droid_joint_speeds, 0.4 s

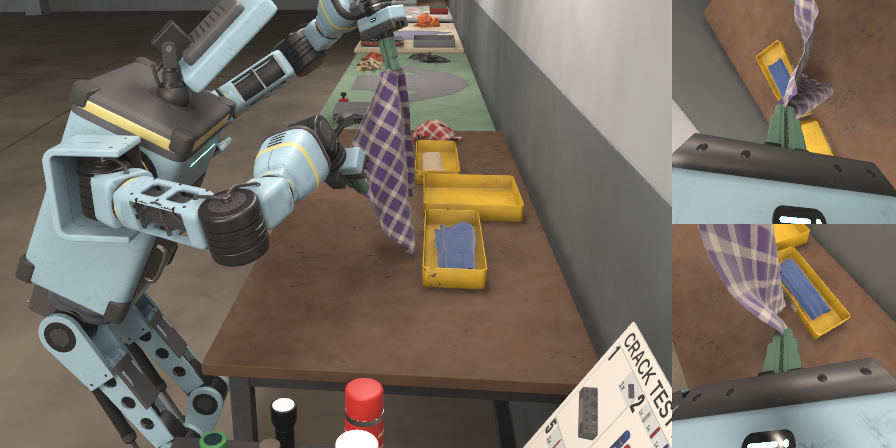R joints 116 36 -76 118 -106 60 12, 506 -7 231, 42 61 -67, 90 -37 22, 2. L joints 146 30 -74 68 103 -108 -87, 558 193 452, 27 -21 -94, -69 64 -34, 2. Torso joints 413. Base. Camera 633 -1402 701, -12 92 -37, 99 12 -1

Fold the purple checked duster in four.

[0.38, -0.01, 0.04, -0.39, 0.54, 0.60, -0.66, 1.00, -0.13, 0.09, 0.07, 0.04, 0.10, 0.15, 0.47, 1.00, 0.000, 0.000, 0.000, 0.000]
